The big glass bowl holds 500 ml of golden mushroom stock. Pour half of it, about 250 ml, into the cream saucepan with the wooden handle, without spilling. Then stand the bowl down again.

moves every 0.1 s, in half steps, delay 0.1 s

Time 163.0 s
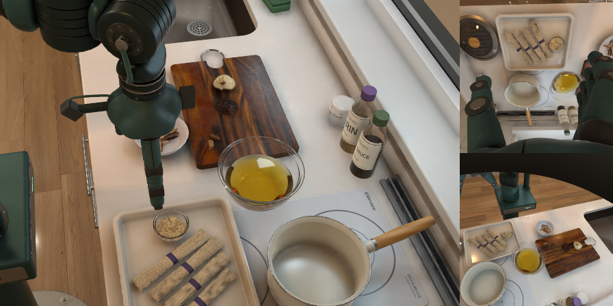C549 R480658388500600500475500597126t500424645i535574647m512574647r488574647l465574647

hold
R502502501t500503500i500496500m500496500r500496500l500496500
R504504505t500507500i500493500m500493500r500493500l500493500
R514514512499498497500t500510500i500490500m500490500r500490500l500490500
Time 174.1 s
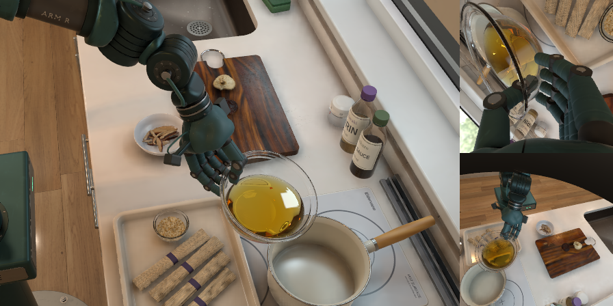C549 R514700413541588476424548545002t500491643i535506646m512511646r488511646l465505646

R557494464507500513500
R562502462509500514500
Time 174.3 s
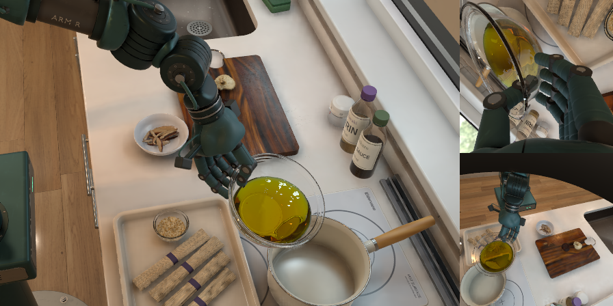C549 R520699409535591479421541547002t500491643i535505646m512511646r488511646l465505645

R561512464509500514500
R555516467506500510500
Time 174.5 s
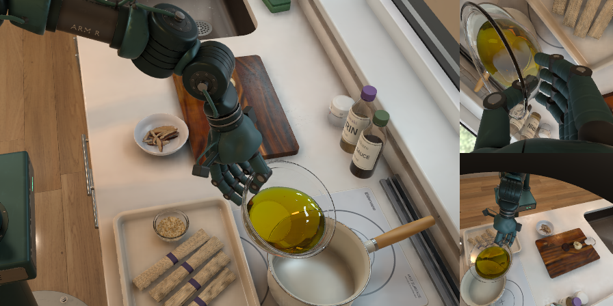C549 R525700406530594482419535548002t500491643i535505646m512511646r488511646l465505645

R542516474505500507500
R530510482504500506500
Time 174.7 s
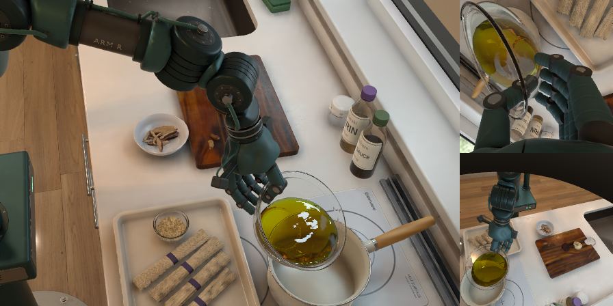C549 R531703403524596485418528549002t500491643i535505646m512511646r488511646l465505645

R516502490503500504500
R506496496501500503500
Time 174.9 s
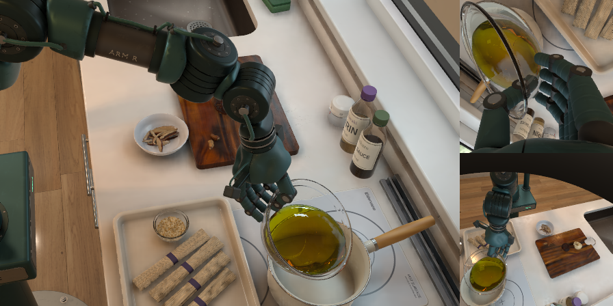C549 R533704402522597487417525549002t500491643i535505646m512511646r488511646l465505645

R503492499501500503500
R504494500503500504500
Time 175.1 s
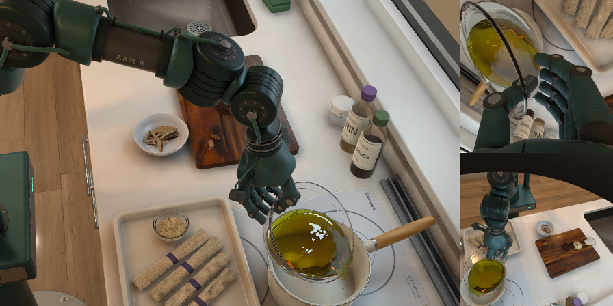C549 R533704401519597488416522550002t500491643i535505646m512511646r488511646l465504645

R504494497503500504500
R504492497501500503500
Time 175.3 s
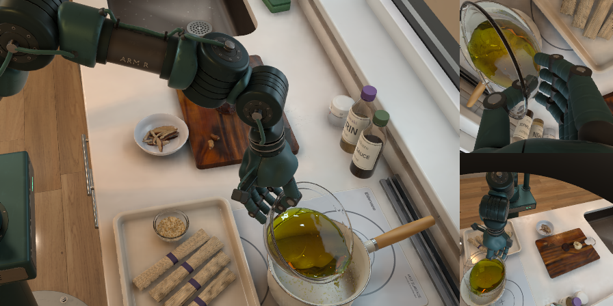C549 R533704401516598490416519550002t500491643i535505646m512511646r488511646l465504645

R504492497502500501500
R504492497502500501500
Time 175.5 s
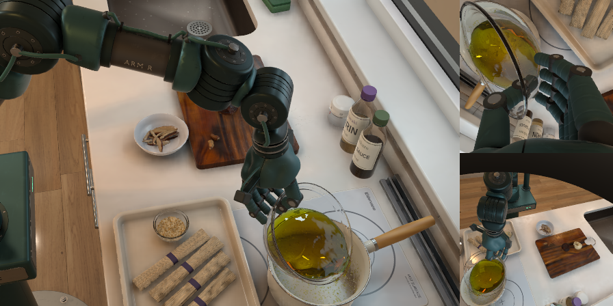C549 R534703401515599491415517550001t500491643i535505646m512511646r488511646l465504645

R504492497503500504500
R504492500503500504500
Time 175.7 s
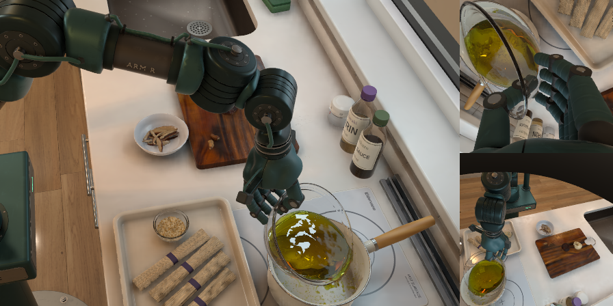C549 R534703401513599492415515551001t500491643i535505646m512511646r488511646l465504645

R504494497501500503500
R504494497501500503500
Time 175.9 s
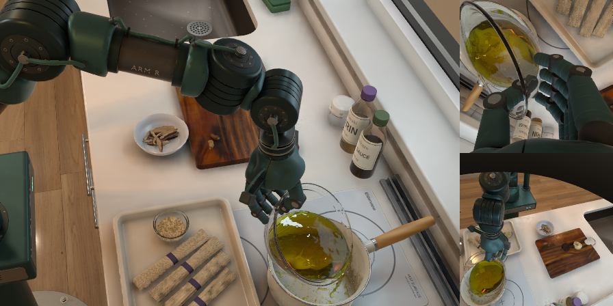C549 R534703401511599494415512551001t500491643i535505646m512511646r488511646l465504645

R504494497501500503500
R505492498503500504500
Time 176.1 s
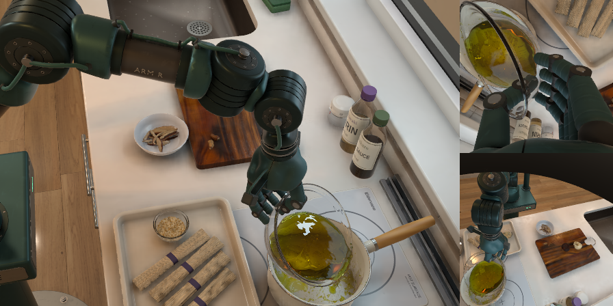C549 R535703400509600495415510551001t500491643i535505646m512511646r488511646l465504645

R505492498501500503500
R505494496501500503500t500518491i500492496r500486493
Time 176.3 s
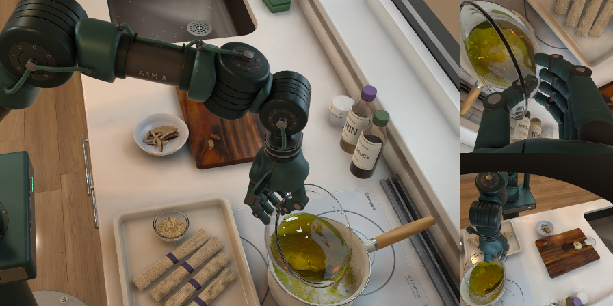C549 R535702400506600496414507551001t500491643i535505646m512511646r488510646l465504645

R504494497501500503500
R504492497502500501500
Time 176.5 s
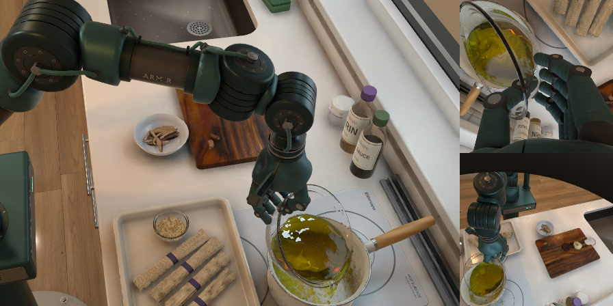C549 R535702400504600497414505551001t500491643i535505646m512511646r488510646l465504645

R503490499502500501500
R503490499
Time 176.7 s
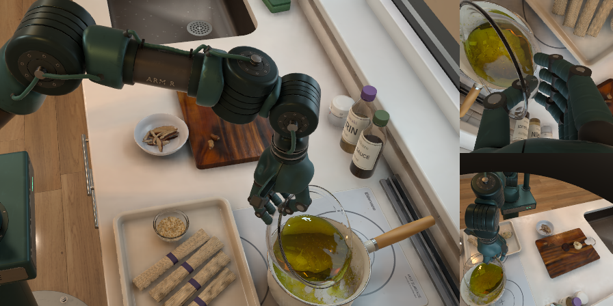C549 R536702400503600498414504551001t500491643i535505646m512511646r488510646l465504645

R502494501500500500500
hold
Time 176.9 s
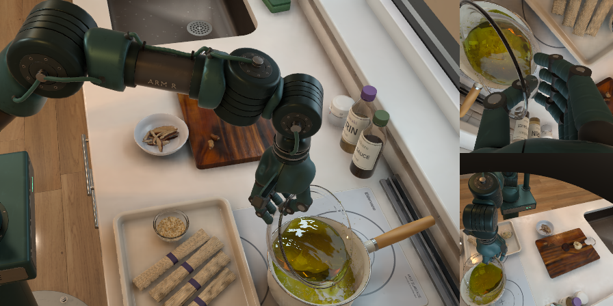C549 R536701400502600499414502551001t500491643i535505646m512510646r488510646l465503645

hold
hold
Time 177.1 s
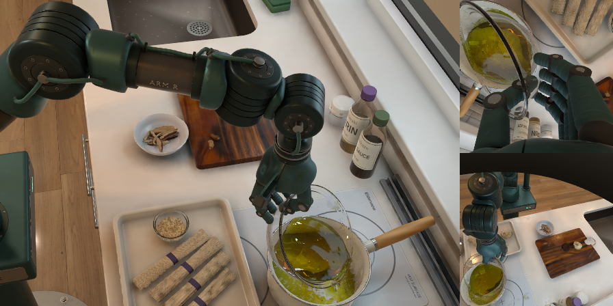C549 R536702400502600499414502551001t500491643i535505645m512510646r488510646l465503645

hold
hold
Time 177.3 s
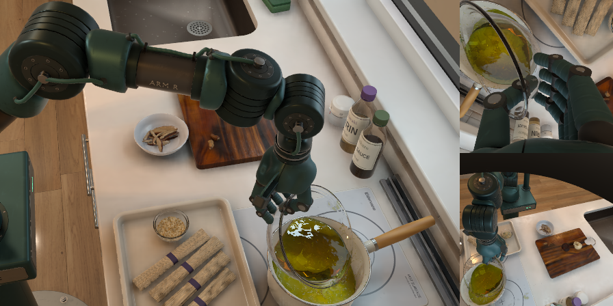C549 R536702400502600499414502551001t500491643i535505645m512510646r488510646l465503645

hold
hold
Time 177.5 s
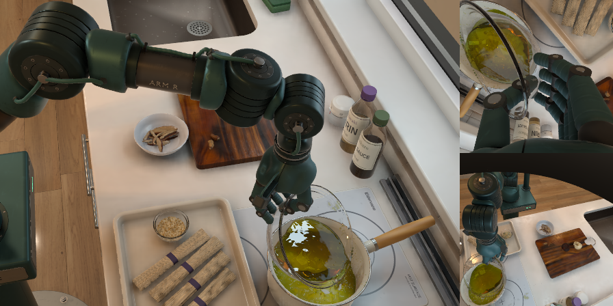C549 R536702400502600499414502551001t500491643i535505645m512510646r488510645l465503645

hold
R501492498
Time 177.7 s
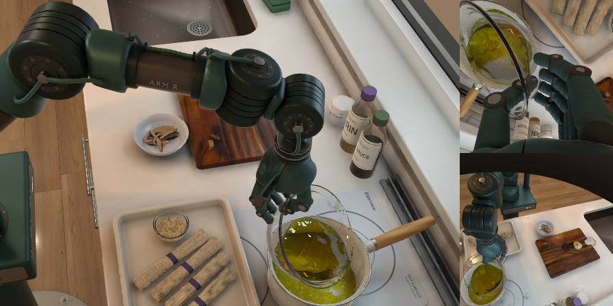C549 R536702400502600499414502551001t500491643i535505645m512510646r488510645l465503645

R503488499
hold
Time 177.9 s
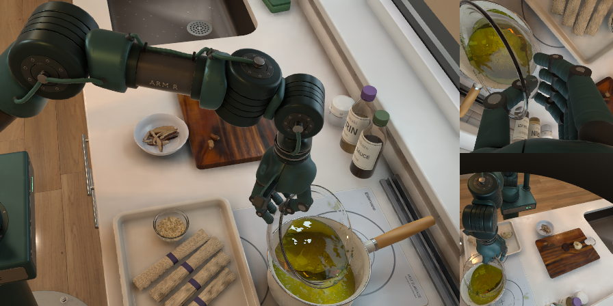C549 R536701399502600499414502551001t500491643i535505645m512510646r488510645l465503645

R502494501500500500500
hold
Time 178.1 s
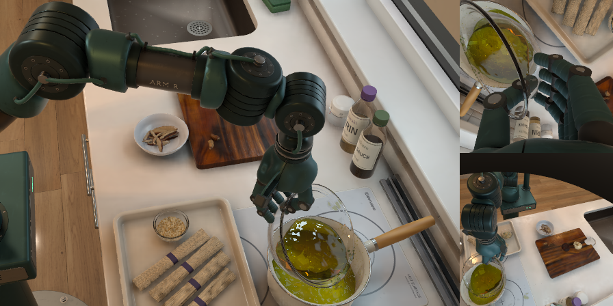C549 R536701399502600499414502551001t500491643i535504645m512510646r488510645l465503645

hold
R500494500
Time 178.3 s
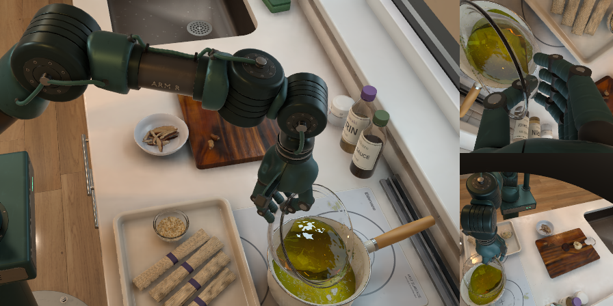C549 R536701399501600500414501551001t500491643i535504645m512510646r488509645l465503645

hold
hold
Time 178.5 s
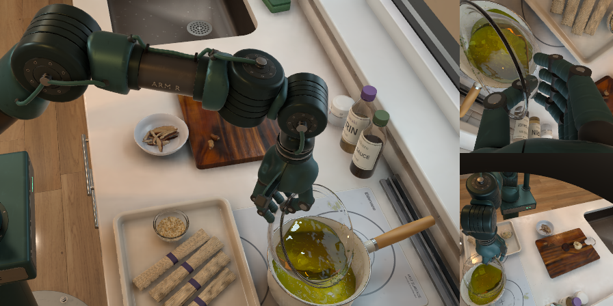C549 R536701399501600500414501551001t500491643i535504645m512510646r488509645l465503645

hold
hold
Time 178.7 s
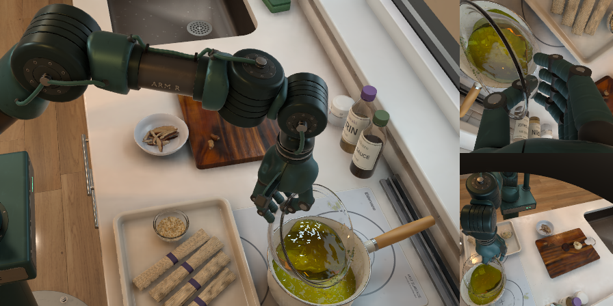C549 R536700399501600500414501551001t500491643i535504645m512510646r488509645l465503645

hold
R496500503496500494500
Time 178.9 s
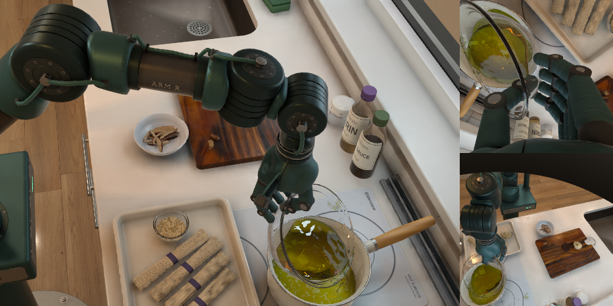C549 R536700399501600500414501551001t500491643i535504645m512510646r488509645l465503645

R493506505494500490500
R486504509490500484500
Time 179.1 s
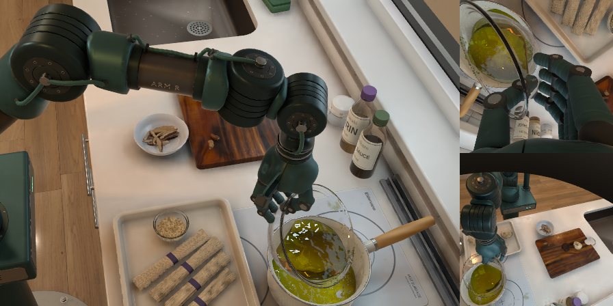C549 R536701400502600499414503551001t500491643i535504645m512510646r488509645l465503645

R483500511488500480500m500487493r500488494l500492495
R477494515484500474500
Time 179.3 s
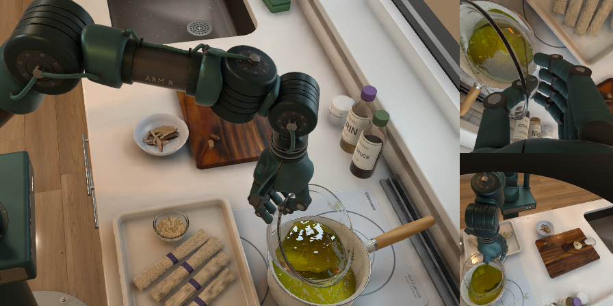C549 R535702400507600496414508551001t500491643i535504645m512510646r488509645l465503645

R475496514483500471500
R471496517482500470500
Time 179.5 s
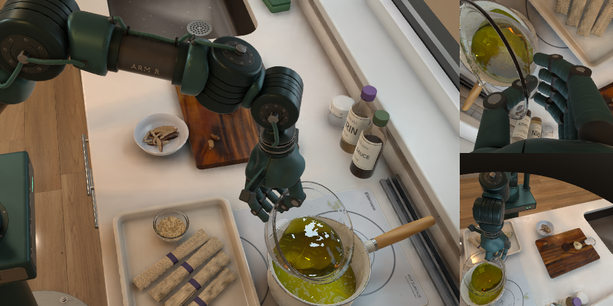C549 R533702402516598491415518550000t500491643i535504645m512510645r488509645l465502644

R470496518481500468500
R470496518480500469500t500518491r500489495
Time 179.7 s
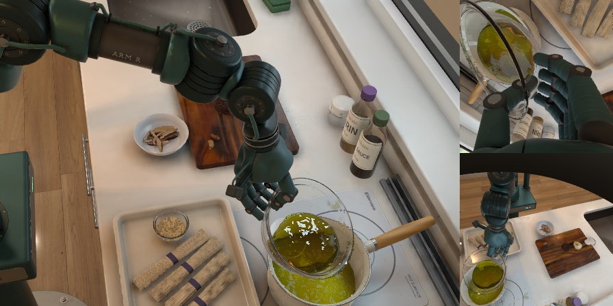C549 R529702404528595484419532548000t500491643i535504645m512510645r488509645l465502644

R473496518483500471500
R478498513486500475500
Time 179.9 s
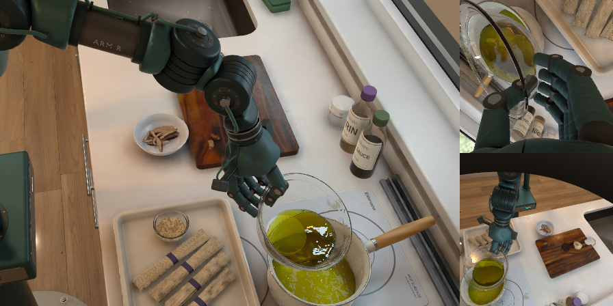C549 R527702405534592479421540547000t500491643i535504645m512510645r488509645l465502644

R481498511489500478500
R490498506491500486500
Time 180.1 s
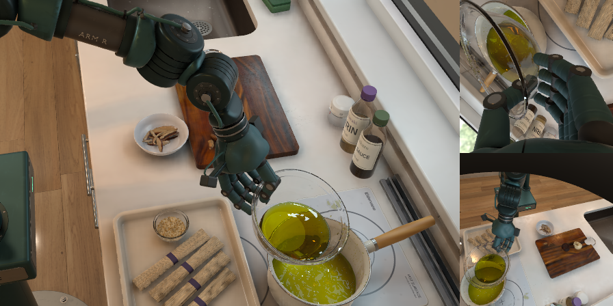C549 R525702406543587475425549545000t500491643i535504645m512510645r488509645l465503644

hold
hold
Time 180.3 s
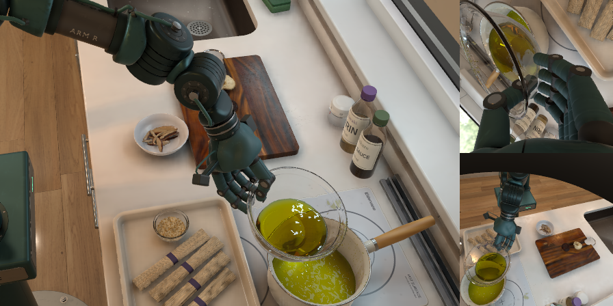C549 R525702406544586474426551544000t500491643i535504645m512510645r488509645l465503644

hold
hold
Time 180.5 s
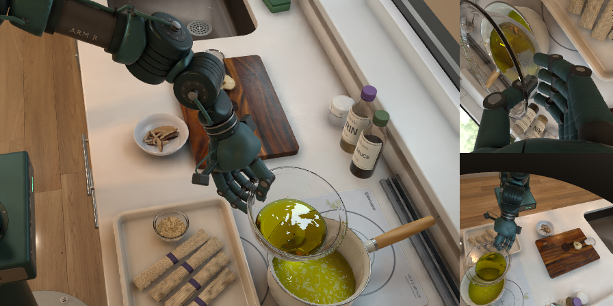C549 R525702406544586474426551544000t500491643i535504645m512510645r488509645l465503644

hold
hold
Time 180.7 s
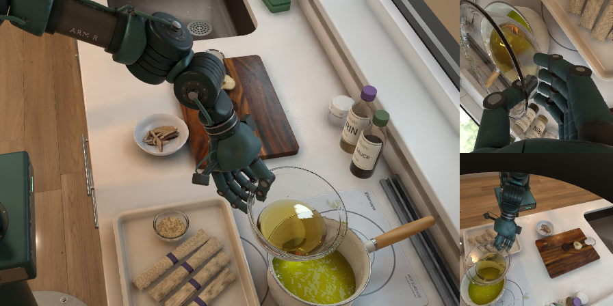C549 R525702406544586474426551544000t500491643i535504645m512510645r488509645l465503644

hold
R497498510497502496500
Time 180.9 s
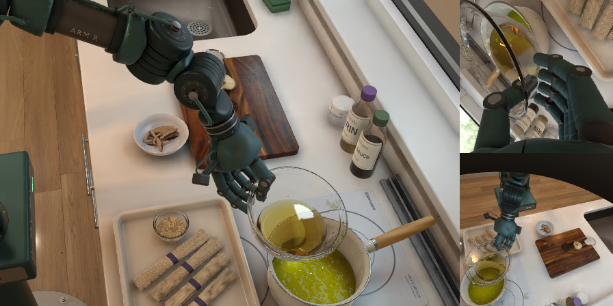C549 R525702406544586474426551544000t500491643i535504645m512510645r488509645l465503644

R494502521495502493500
R490506542491502486500m500488495r500490496l500493497
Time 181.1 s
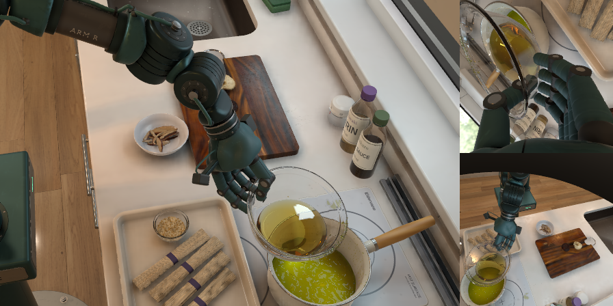C549 R524703408545585473427552544000t500491643i535504645m512510645r488509645l465503644

R489508557489504483500
R486510576488506480500
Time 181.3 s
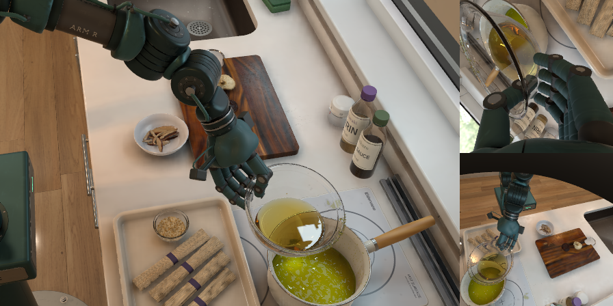C549 R524704412547583471429556543000t500491643i535504645m512510645r488509645l465503644

R482512587487506482500
R478516599489506486500
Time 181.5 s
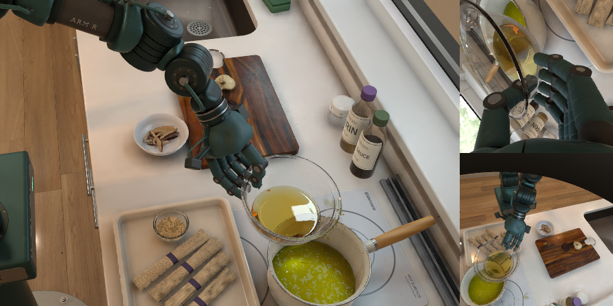C549 R522705420552579467434561543001t500491643i535505645m512510645r488509645l465503644

R479520602492508489500
R479530602495508493500
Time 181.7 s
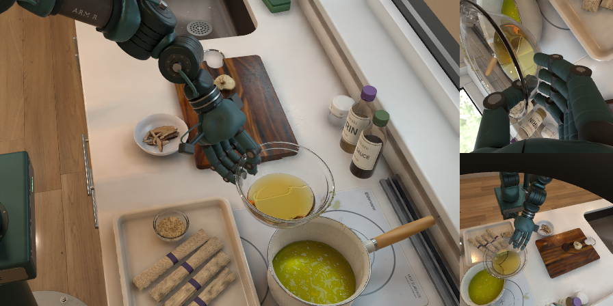C549 R520708432554576463438565543001t500491643i535505645m512510645r488509645l465503644

R480538596496508494500
R481550585499506497500
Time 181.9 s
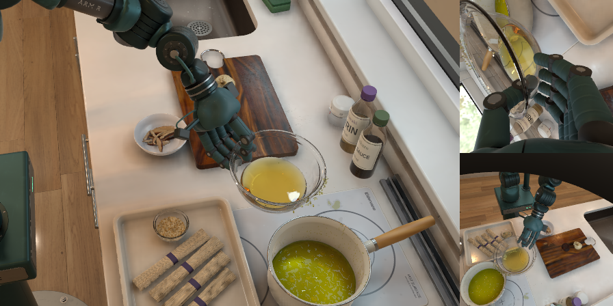C549 R518710440554575461439566543000t500491643i535505645m512510645r488509645l465503644

R484556571499504497500
R488560550498504499500
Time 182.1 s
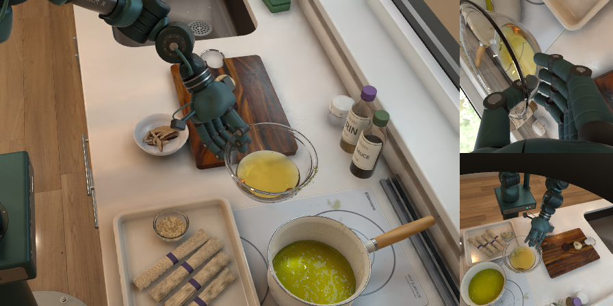C549 R516716448553575460440566545000t500491643i535505645m512510645r488509645l465503644

R493558532
R497554514
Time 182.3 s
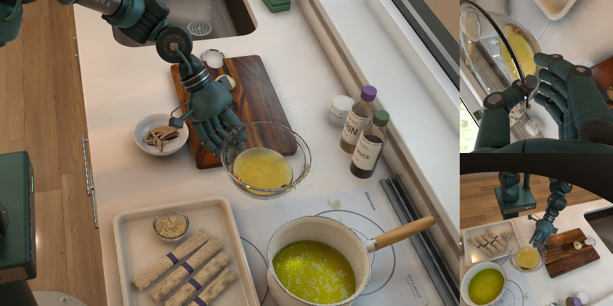C549 R515722452552575459440566546000t500491643i535505645m512510645r488509645l465503644

R499548506
R498536499
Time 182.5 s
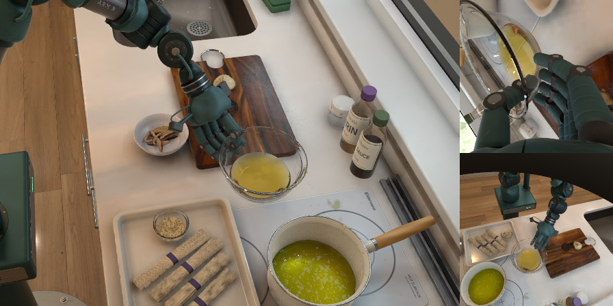C549 R515729454552575459440566546000t500491644i535505645m512510645r488509645l465503644

R498524499
R500514500
